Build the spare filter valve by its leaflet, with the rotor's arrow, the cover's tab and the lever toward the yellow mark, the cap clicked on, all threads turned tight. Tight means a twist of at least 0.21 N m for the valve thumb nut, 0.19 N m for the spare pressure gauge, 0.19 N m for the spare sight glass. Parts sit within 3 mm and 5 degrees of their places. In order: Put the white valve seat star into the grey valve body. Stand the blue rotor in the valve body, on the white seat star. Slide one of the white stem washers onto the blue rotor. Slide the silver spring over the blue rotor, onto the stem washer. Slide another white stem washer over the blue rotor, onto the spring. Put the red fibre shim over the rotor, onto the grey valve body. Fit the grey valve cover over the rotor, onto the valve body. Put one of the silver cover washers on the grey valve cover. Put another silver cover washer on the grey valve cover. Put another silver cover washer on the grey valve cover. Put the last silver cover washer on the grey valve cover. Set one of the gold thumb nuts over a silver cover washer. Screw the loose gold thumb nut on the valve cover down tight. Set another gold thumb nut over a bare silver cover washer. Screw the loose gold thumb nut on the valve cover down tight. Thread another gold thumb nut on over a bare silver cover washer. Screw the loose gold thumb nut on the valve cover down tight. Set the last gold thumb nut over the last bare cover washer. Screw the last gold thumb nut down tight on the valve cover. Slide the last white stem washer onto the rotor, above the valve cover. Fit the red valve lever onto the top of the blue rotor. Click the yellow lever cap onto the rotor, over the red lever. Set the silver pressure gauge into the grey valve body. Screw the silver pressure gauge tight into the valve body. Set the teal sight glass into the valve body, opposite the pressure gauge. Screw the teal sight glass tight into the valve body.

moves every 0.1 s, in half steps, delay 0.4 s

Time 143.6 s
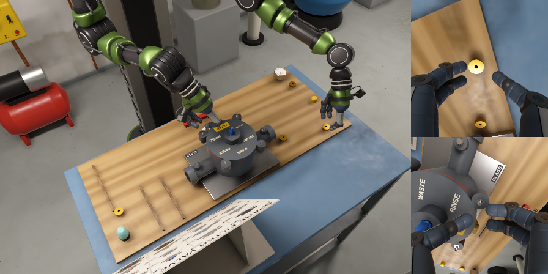C552 R491688402509600501414508550016t500483630i512516631m488516631e407648469 L599713424500600500511500401036t500527646i512474646m488475646e535632497

L496528509
L496538509
L498534506t500495500i500504500m500504500
L497524503i500505500m500505500
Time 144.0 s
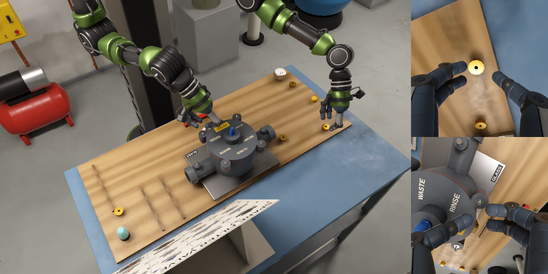C552 R491688403509600501414508550016t500483630i512516631m488516631e408648469 L599714424500600500511500401036t500527646i512474646m488475646e535633497

L497510501t500495500
Lt500495500i500505500m500505500
Lt500495500i500505500m500505500
L497498501t500494500i500505500
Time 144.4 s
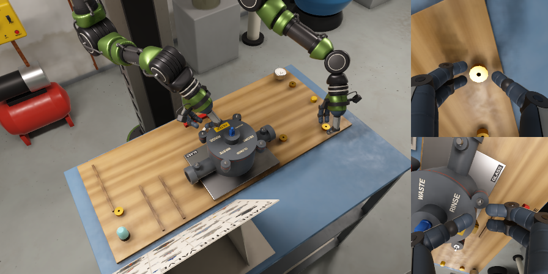C552 R491688402509600501414508550016t500483630i512516631m488516631e408648469 L599721425500600500511500401032t500525646i512476646m488476646e536631496

Lt500499500i500505500m500499500
Lt500496498i500502499m500502499
Lt500492497i500504498m500506498
Lt500489496i500506498m500508498
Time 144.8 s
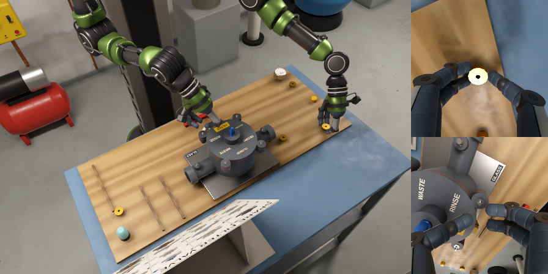C552 R491688402509600501414508550016t500483630i512516631m488516631e408648469 L599721425500600500511500401021t500520646i512481647m488481647e537631495

Lt500492497i500505498m500507498
R497490501
R497482501 Li500506498
R497482501
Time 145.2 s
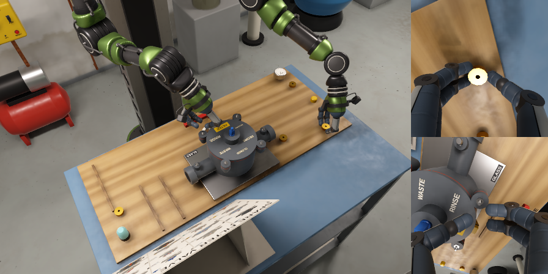C552 R491688403509600501414507550016t500483630i512516631m488516631e408648469 L599722425500600500511500401020t500518645i512482646m488481646e537631495

hold
hold
hold
hold
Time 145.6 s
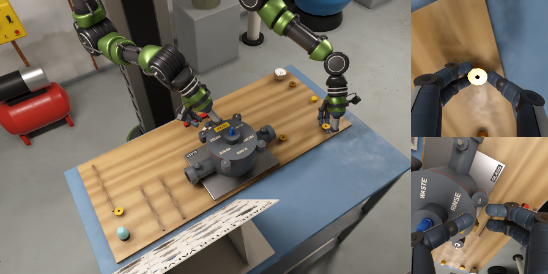C552 R491686402509600501414508550016t500483630i512516631m488516631e408648469 L599722425500600500511500401019t500518645i512482646m488481647e537631495

Rt500493506i500507506m500507506
Rt500475516i500524516m500524516
Rt500455517i500539517m500539517
Rt500453510i500545510m500545510
Ri500532502m500532502
Rt500483497i500518498m500519498
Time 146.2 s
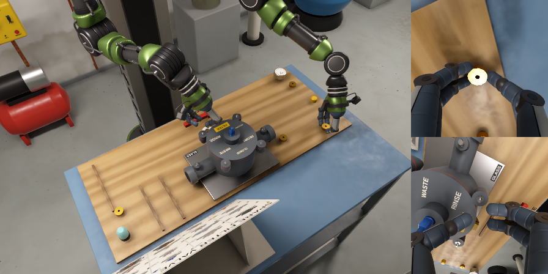C552 R491686403509600501414507550023t500479633i512519634m488519634e408648469 L599722425500600500511500401019t500518645i512482646m488481647e537631495

Rt500493498i500510498m500510498
hold
R496498499500498500500t500503499i500497499m500497499 L494494500
R481492488499486502500t500512500i500489500m500489500 L478474491
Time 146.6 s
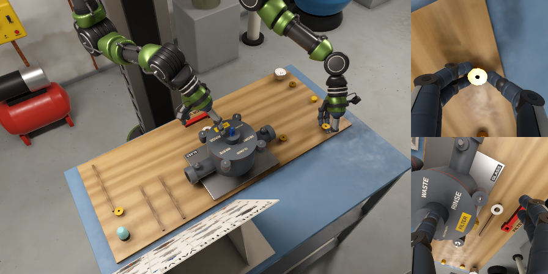C552 R491686403509600501414508550119t500430647i512566648m488566648e408648469 L599722425500600500511500401019t500518645i512482646m488481647e537631495

R463486474499472502500i500489500m500489500 L459454479500502500500
R444494458497460501500t500511500i500490500m500490500 L434438465
R432506449497456501500t500511499i500490499m500490499 L413436454500502500500
R425520444497456503500t500511500i500490500m500490500 L402438448500502500500
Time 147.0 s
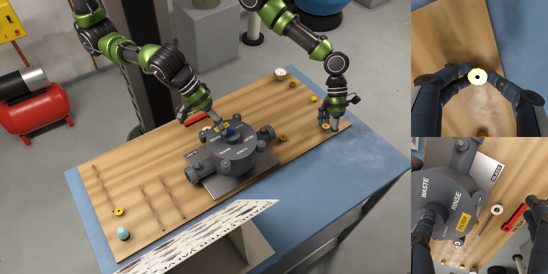C552 R490686402509600501413507549125t500428646i512570647m488570647e408648469 L599721425500600500511500401019t500518645i512482646m488481647e537631495

R424526444497456503500t500511500i500489500m500489500 L399438446t500492498i500507498m500508498
R422532441497456503500t500512500i500488500m500488500 L400440447500502500500t500491497i500508497m500509497
R421534440497456503500t500512500i500489500m500489500 L400440447m500510497
R421536440497456503500t500512500i500489500m500489500 L400440447499502502500
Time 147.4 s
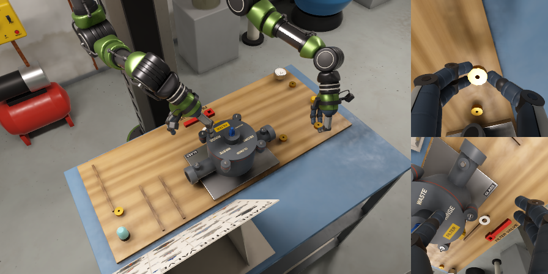C552 R481685395507600501404507527095t500443646i512556647m488556647e408648466 L587711418500600500510500401019t500518645i512482646m488481647e528636498

R421536440497456503500t500512500i500488500m500488500 L400438447499502502500m500509497
R421536440497456503500t500512500i500488500m500488500 L400440447502504501500t500490497
R419536439497456503500t500510500i500488500m500488500 L400440447
R419538439499456504500t500508498i500494499m500494499 L400440447500502500500
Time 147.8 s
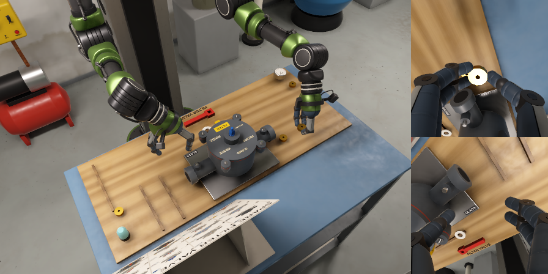C552 R466691384505600501400505499068t500457646i512543647m488543647e408647461 L569700408501600500509500400019t500518645i512483646m488482646e519639498

R419538439499456504500t500503500i500497500m500497500 L404442449499502502500
R421538440499454504500t500507499i500495499m500494499 L413452454
R422538441497454503500t500514496i500489497m500489497 L429462463499502502500
R422538441499456504500t500502500i500497500m500497500 L455480478
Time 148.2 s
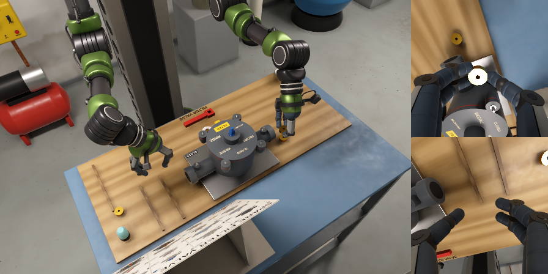C552 R452699372504600501404504471042t500471646i512529647m488529647e408645451 L551689398501600500507500400019t500518645i512483646m488482646e513639495

R424538444499458504500t500495501i500502501m500503501 L480490492
R430536448499460504500
R442534457499464504500
R463520474499476502500 L501498503
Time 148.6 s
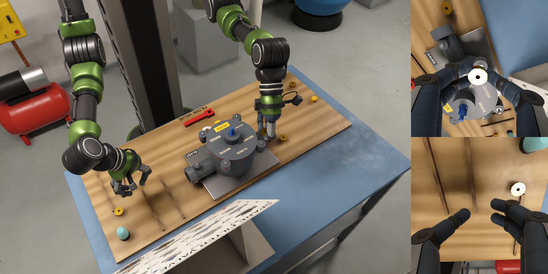C552 R437706361502600501416502445023t500481643i512522645m488521645e407641438 L536681390500600500506500400019t500518645i512483646m488482646e509638490

hold
hold
R501496503497500501500
hold
